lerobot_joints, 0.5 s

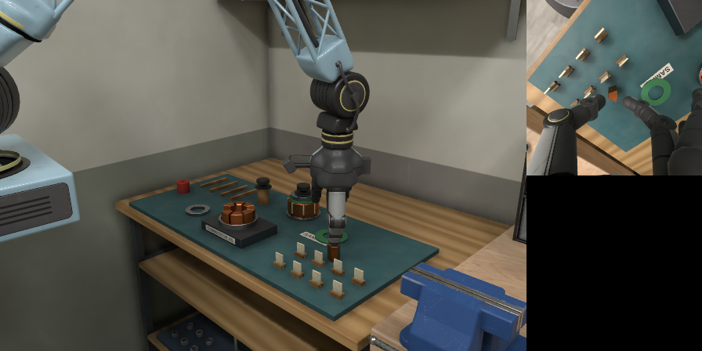R joints 33 40 13 112 -12 29 -60, 630 -223 84, 2 4 -100, 67 74 4, 28, tips 0 -27 176, 30 124 157, 0 25 178, -30 124 157. Torso joints 587. Camera -25 -826 497, 59 74 -32, 78 -63 -3
{"j1.pos": 32.7, "j2.pos": 40.3, "j3.pos": 12.8, "j4.pos": 111.7, "j5.pos": -11.9, "j6.pos": 29.1, "j7.pos": -60.4, "grip.pos": 18, "thumb_x.pos": 0.0, "thumb_y.pos": -26.9, "thumb_z.pos": 175.8, "index_x.pos": 30.3, "index_y.pos": 124.3, "index_z.pos": 156.9, "middle_x.pos": 0.0, "middle_y.pos": 24.5, "middle_z.pos": 178.4, "ring_x.pos": -30.3, "ring_y.pos": 124.2, "ring_z.pos": 157.0, "t1.pos": 587.3}

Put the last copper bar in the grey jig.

{"j1.pos": 32.6, "j2.pos": 40.4, "j3.pos": 12.6, "j4.pos": 111.9, "j5.pos": -12.1, "j6.pos": 28.2, "j7.pos": -60.3, "grip.pos": 18, "thumb_x.pos": 0.0, "thumb_y.pos": -27.7, "thumb_z.pos": 176.1, "index_x.pos": 30.3, "index_y.pos": 124.4, "index_z.pos": 156.8, "middle_x.pos": 0.0, "middle_y.pos": 24.4, "middle_z.pos": 178.5, "ring_x.pos": -30.3, "ring_y.pos": 124.3, "ring_z.pos": 156.9, "t1.pos": 587.3}
